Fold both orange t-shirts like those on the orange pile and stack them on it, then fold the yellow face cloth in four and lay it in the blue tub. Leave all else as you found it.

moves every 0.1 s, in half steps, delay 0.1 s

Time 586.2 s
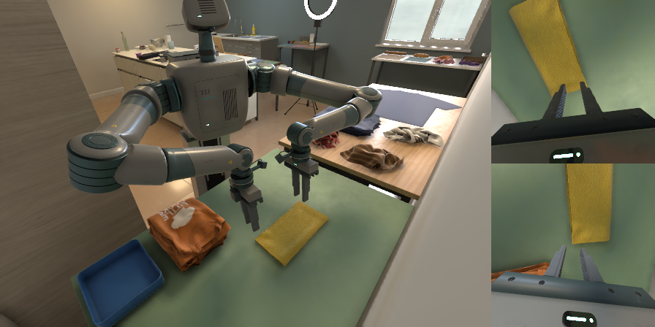C535 R501654379514598489549484414035e425558342 L549654412509599493449511585036e612578465

R493486495511534496500 L499486444512532505500
R494488494511536496500 L495488446514534504500
R495490496511536496508 L493488447513534502508
R498492496510536497500 L488490449511534503500
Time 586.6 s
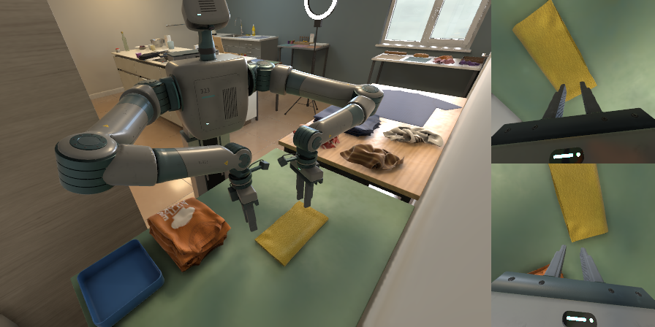C535 R500652377514599493531489406035e421559342 L549652402505600499464503593036e609575459

R499496498510534497500 L485494451511534503500
R502496499510534497500 L480496452509534504500
R504498498511534499500 L476498449508536502500
R504500498509534500500 L472500445505536502500
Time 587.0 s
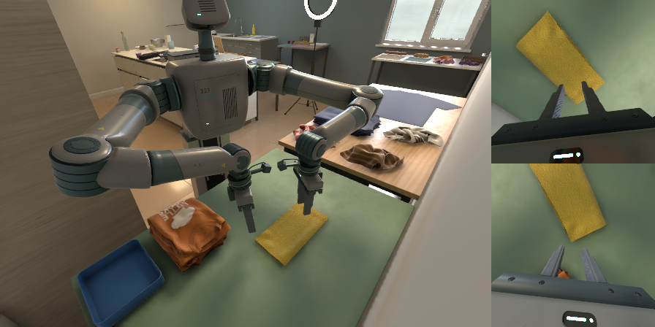C535 R500651377515599496512494401043e418560342 L547651394504600505483496598044e604573451

R504502500509534500500 L468502442505536502500
R507502501509536500500e503508501 L464502440505536502500e468504458
R509502500511536499500 L463502438505536502500e444500435
R509502500509534500500 L461504437505536502500e443500438
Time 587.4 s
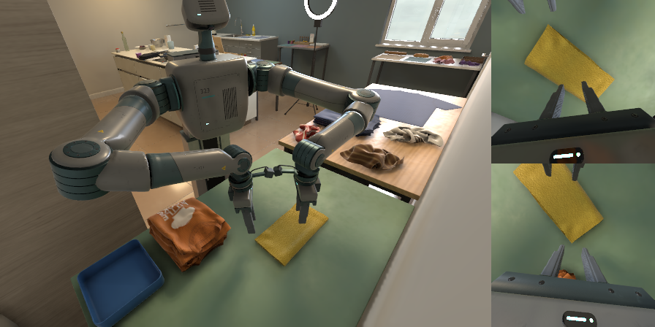C535 R501651376514599498493499400043e417562342 L543651385504600508503492600044e597574442

R509504500509534500500 L460504435505536502500
R509506500509534500500 L459506438506536503500
R509508500511534499500 L457506439506536503500
R511508499511534499500 L461508442506538503500
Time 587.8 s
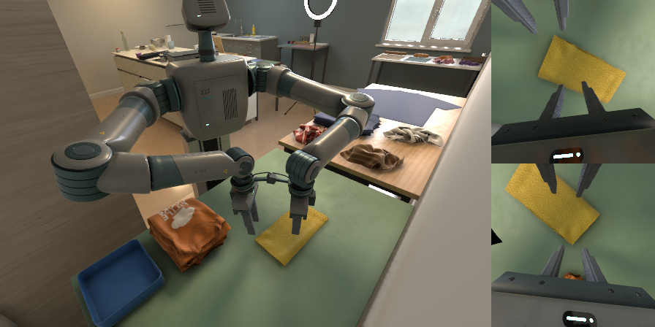C535 R502652376514599501474504404043e418563342 L536652375504599511523488597044e588573432

R510510501509534500500 L460510444504538503500
R510510501509534500500 L465510449504538503500
R510510501509534500500 L465510453504536503500
R510512501509534500500 L470512457505536502500
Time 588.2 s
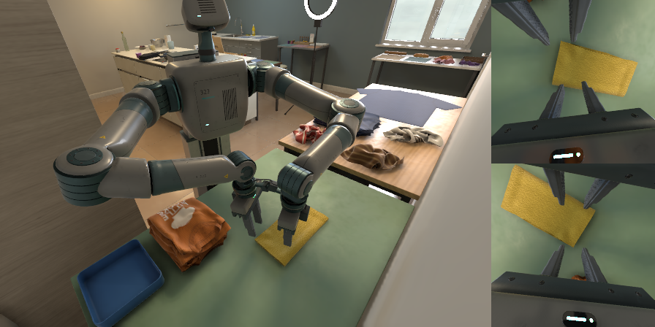C535 R504654375515599503456510411043e418566342 L530654365505599514542485589044e577575424

R508514502509536500500 L473514464505536502500
R509516504509536500500 L479516470505536502500
R509516504509534500500 L484516479505536502500
R507522505508528498500e501518502 L491522487504530503500
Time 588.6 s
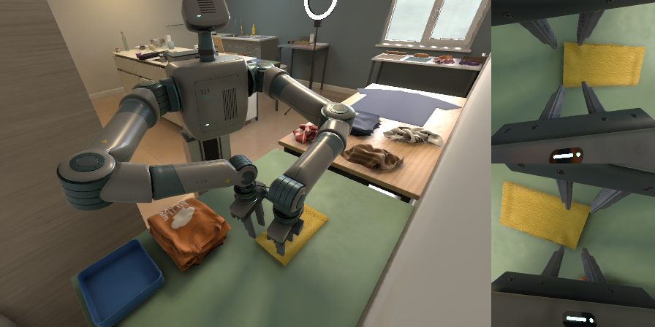C535 R505656375516599506440514422043e418569342 L526656359507598516559483579044e568576418

R506528506506522499500e501522502 L495528496504524503500
R503536505 L500536500501514502500
R503536505 L502536504
R502526504 L502526504
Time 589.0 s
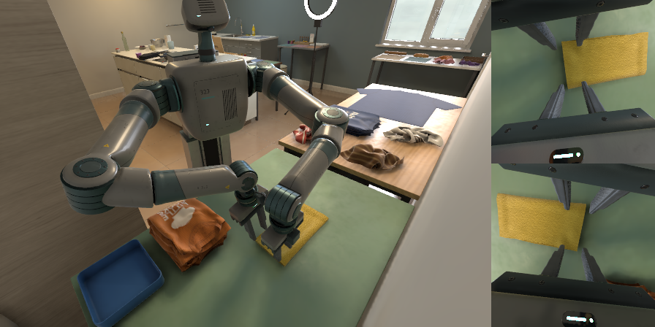C535 R506660376517598507430517431043e418573342 L524661357508598518570482569044e564579416

L502514504
hold
hold
hold
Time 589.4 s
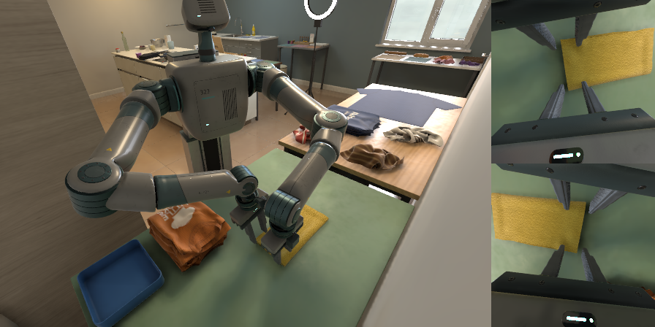C535 R506664376517598507429517432043e418575342 L525664357508598518571482568044e563581416

hold
hold
R502500504 L502498504
L503498505
hold
R502498504
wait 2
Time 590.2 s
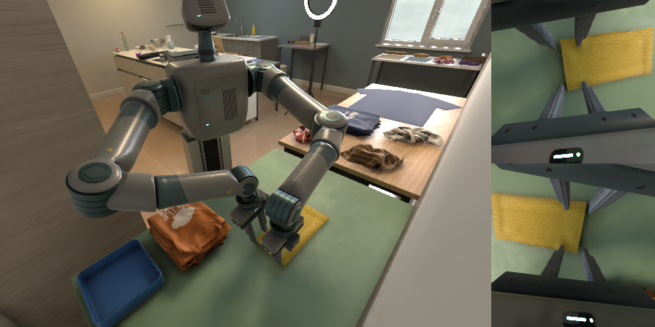C535 R507664376517598507429517432043e418575342 L525664357508598518571482568044e564581416

R501510502 L498508501e491502496
R501522502 L500520500e489508497
R501534502 L499532498498500501500
R501536502 L499534498
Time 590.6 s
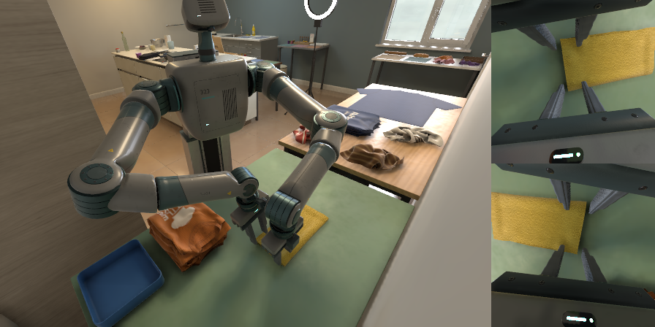C535 R507666376517598507429517432043e419576342 L525666357508598518571482568044e563581416

R501526502 L499524498
L498512501
hold
hold
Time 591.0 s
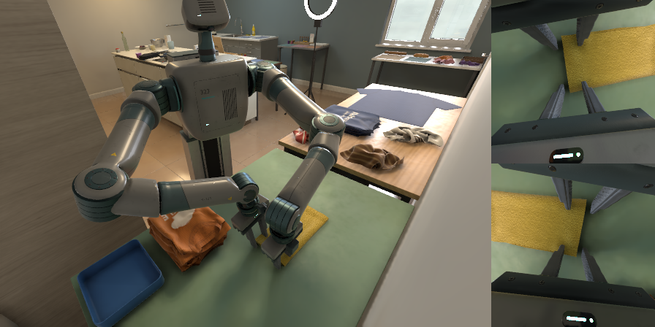C535 R507670376517598507429517432043e419579343 L525670356508598517571483568044e562584416

hold
hold
R502502504 L502502504
R502506504 L502506504
R502510504 L502510504
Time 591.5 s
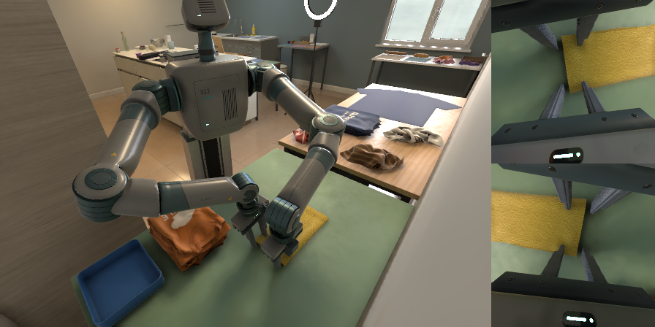C535 R507671376517598507429517432043e419579343 L525671356508598517571483568044e562584416

R502508504 L502510504
R501508502 L500508504
R501506502 L500508504
L500506504
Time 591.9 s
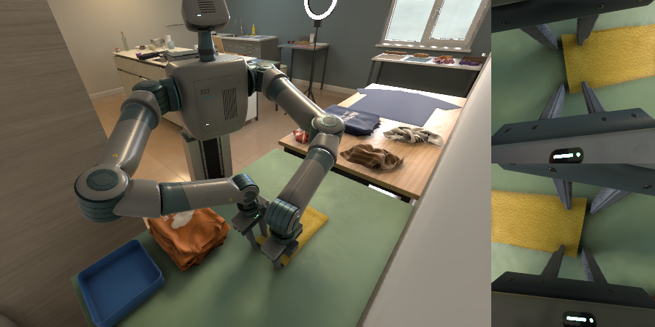C535 R507672376517598507429517432043e420580343 L525672357508598517571483568043e562585416

L500504504
R502504504500500500493 L502504504502500499493
R503504505 L503504505
R507502508499500498493 L505504509502500499488
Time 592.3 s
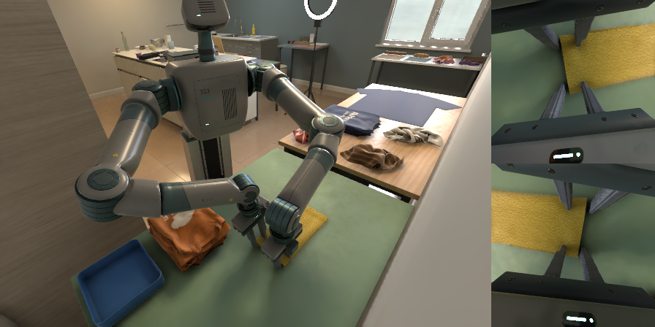C535 R507672376517598507429517432036e420580343 L525672356508598516571483568036e562585417

R508502510 L507502508
R508502510499500498492 L508502510500500500493
R509502511 L509502511
R506502511502500499491 L508502510500500500490
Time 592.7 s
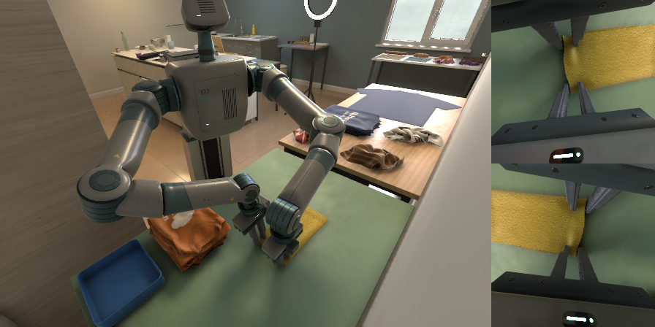C535 R508672377517598506429517432022e421581343 L525672357508598516571483568023e563585417

R505502509 L508502510
R505502509500500500493 L507502508500500500493
R507502508500500500493 L508504510500500500493
R506504506500500500495 L507504508500500500495
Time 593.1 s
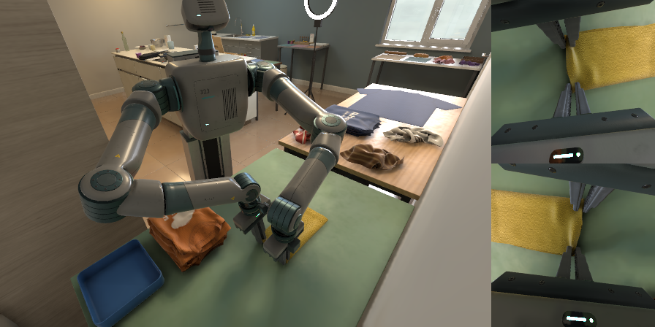C535 R509672378518598507429518432009e421581343 L526672358508598516571483568010e564585418

L507504508500500500495
L505504504500500500495
hold
hold
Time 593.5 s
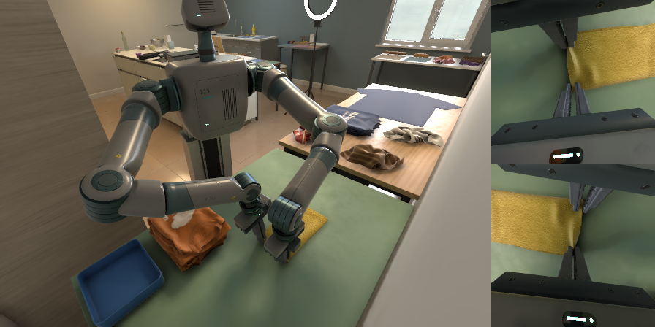C535 R509672378518598507429518432005e422581343 L527672358508598516571483568010e565585418

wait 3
R500498504497500504500 L501498506499500503500
R500490504495500507500 L503492505497500504500
R500480504492500511500 L504480507495500507500
R500470504491500512500 L505472509491500509500
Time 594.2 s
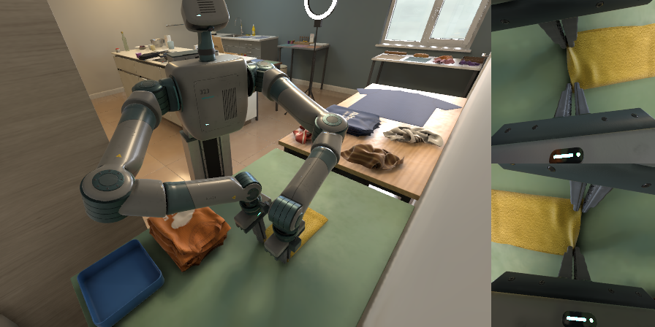C535 R509671378517598506429517432005e423581343 L527671359507598516571484568007e566585418

R501462506491500512500 L506464511490500510500
R505460509490500510500 L508460510490500510500
R509460511490500510500 L509460513491500509500
R512462514491500509500 L510462515491500509490
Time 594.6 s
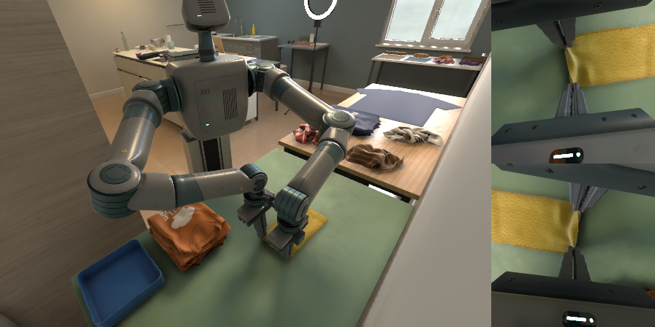C535 R509667378511599501428509431004e428576343 L528667360502599511572490569005e572583422

R515462515491500509500 L513462516491500509500
R516464516491500509500 L513464516491500509500
R517466518491500509500 L516466516491500509500
R518468520490500510500 L517466518491500509500
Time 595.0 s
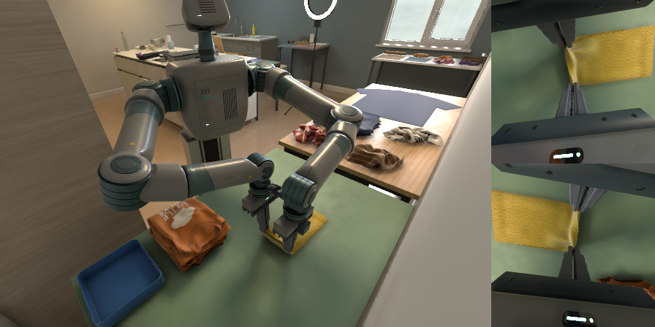C535 R512661380506600497428502431004e435572344 L530661362497600507572497569004e580581426

R518470520490500510500 L518468520491500509500
R519470522490498510490 L519468522491500512500
R521470521490500510500e560470517 L521472522491500512500
R522472524490500510500 L521472522491500512500e547490545
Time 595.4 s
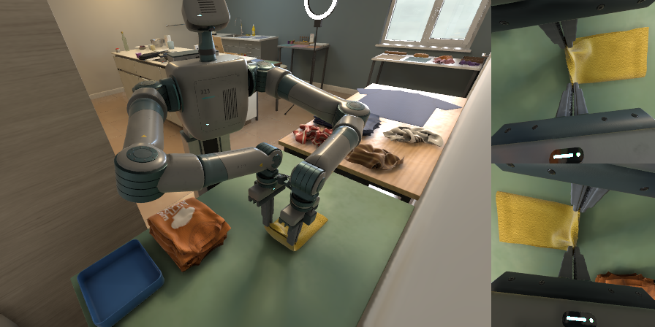C535 R514656383501600491428494431004e444568346 L533656364492600502572504569004e587579432

R522476524490500510500 L522476524491500509500e542496543
R523480526491500509500 L522478524491500509500e543494545
R523484526491500509500 L523482526491500509500
R523486526493500508500 L523484526491500509500
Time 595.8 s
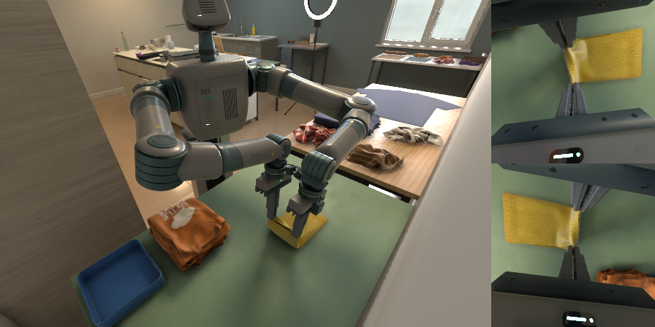C535 R518652387495599486429487431004e454563350 L536652368487599497572512569004e594578439

R524484528493500508500 L524484528493500508500
R527486528492500507500 L525486529493500508500
R525488529492500507500 L527490528494500506500
R525492529492500507500 L527492528492500507500
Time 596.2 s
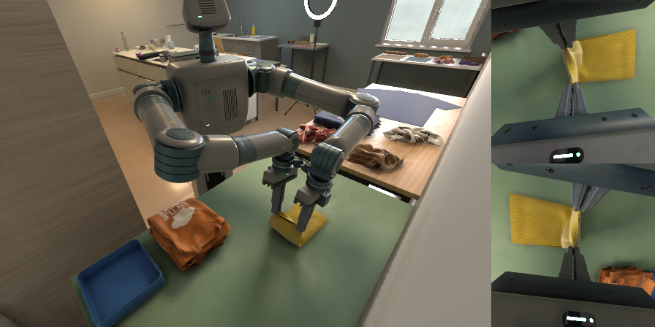C535 R522650391491598482429481432004e463562354 L541650372482598492571518568004e601578447

R524494528492500507500 L527494528494500506500
R527496528492500507500 L527496528493500508500
R527498528492500507500 L524498528493500508500
R524500528495500507500 L524500528493500508500
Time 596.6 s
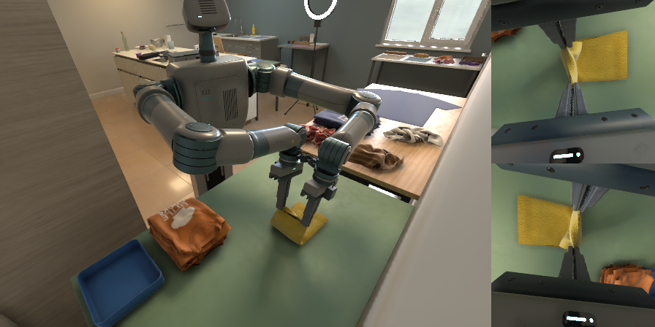C535 R527649395487597478430476433004e472561359 L545649376478597489570523567004e606579455

R524504528495500507500 L524502528494500506500
R524506528494498506500 L524504528494500506500
R524508528492498507500 L524506528494500506500
R524510528492500507500e547504540 L526508527492500507500
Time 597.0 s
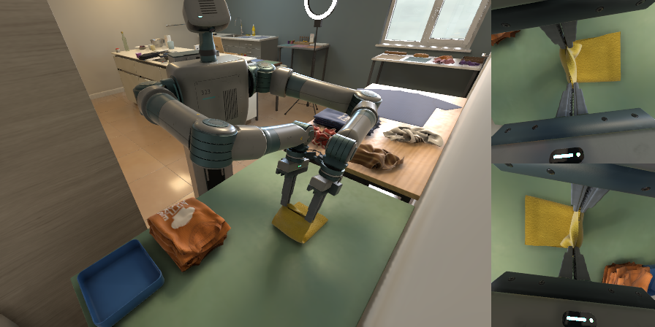C535 R531650399483595475431470434003e480562365 L549650380475596485569528567004e610581463

R522510524494500506500 L522508524494500506500
R518508520495500503500 L518508520494500506500
R509504511496500502500 L509506513497500504500
hold
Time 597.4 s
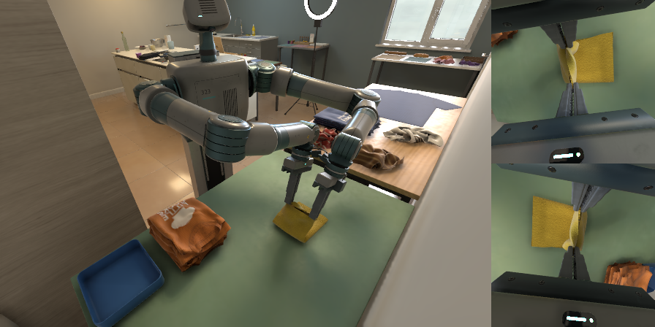C535 R536652403480594472432466435003e487563371 L554651384471594482568533565004e613582471

hold
R498498501
hold
hold
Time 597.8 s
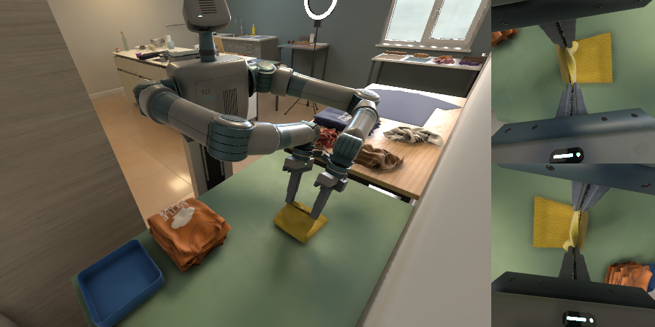C535 R536652404480593471432465435003e488563372 L554652385470594482568534565004e614583472

hold
hold
R495498498 L495498498
hold
L495498498
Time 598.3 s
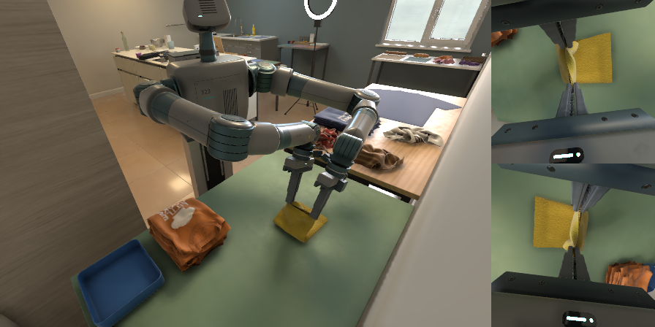C535 R536652404480593471433465435003e488563372 L554652385471594482568534565004e614583472

hold
hold
hold
R500500504 L500500504498500501500
R505502509498500501500 L505502509
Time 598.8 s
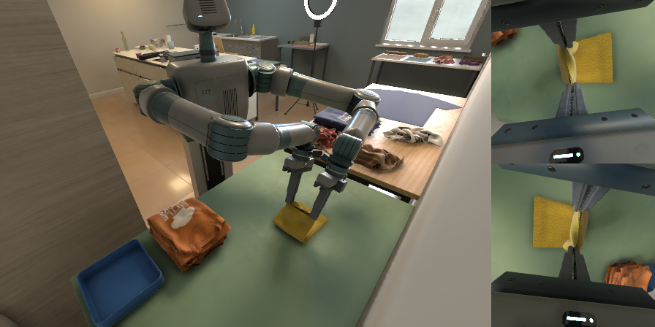C535 R536652404480593471432465435003e487563372 L554652385471594482568534565004e614583472

R509504513 L511504512496500502500
R514506517497500504500 L514506517495500503500
R515508519497500504500 L517508518496500505500
R516510521496500505500 L517510518496500505500
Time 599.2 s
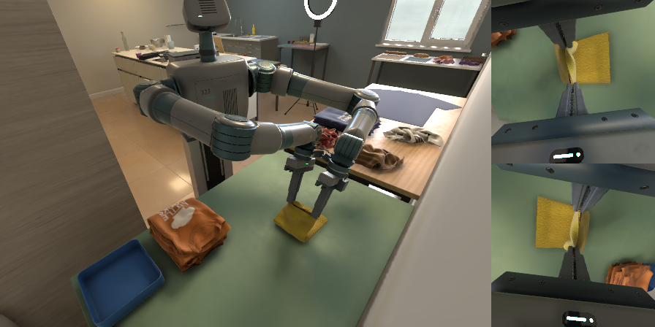C535 R538653406478593470433464435003e489564374 L556653387469593480567536565004e615584475

R518510520 L517510518496500505500
R517512518496500502500 L517510518
R514512517496500502500 L517512518495500503500
R514514517496500502500 L514514517
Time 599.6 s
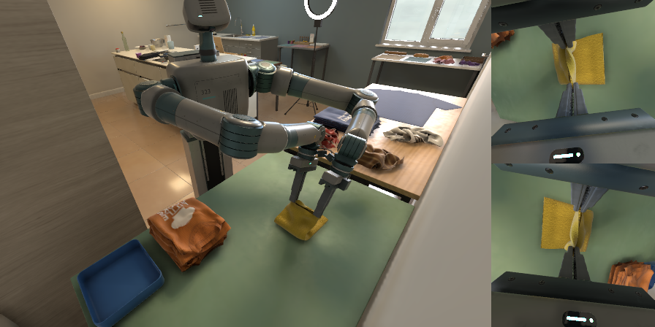C535 R541655409477592468434461436003e494566378 L559655390467592478566539564004e616585480

R513516516496500502500 L516516516496500502500
R514516517496500502500 L513516516496500502500
R513518516496500502500 L513518516497500504500
R514518517497498504500 L513518516497500504500e505504525
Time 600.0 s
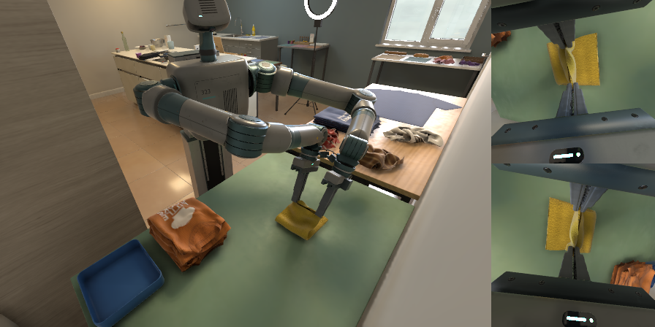C535 R543658411475591467434459437003e497568382 L562658392466591476566541563003e617587485

R513518516 L513518516
R513516516496500502500 L513516516496500502500
R510514515496500502500 L512514514
R509510511 L511510512
